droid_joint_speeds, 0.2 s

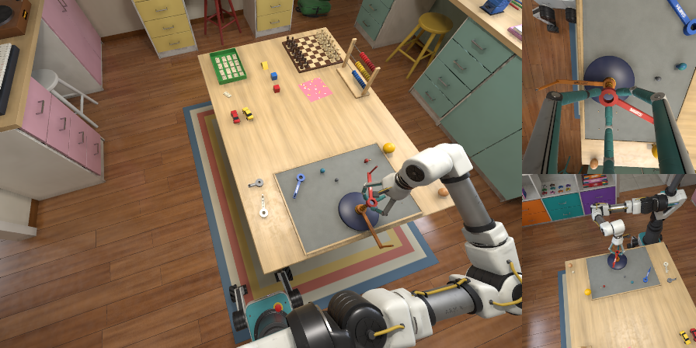R joints 120 102 -83 112 -85 111 -144, 364 -499 149, 0 0 -100, 90 -44 0, 33, tips 0 -24 199, 19 11 199, -20 11 199. Torso joints 155. Base. Camera 260 -29 927, 40 -12 -91, -31 -95 -1

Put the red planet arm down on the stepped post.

[-0.03, 0.04, -0.05, 0.04, -0.03, -0.10, -0.01, 0.90, 0.000, 0.000, 0.000, 0.000, 0.000, 0.000, 0.000, 0.000, 0.000, 0.000, 0.000, 0.000, 0.00]
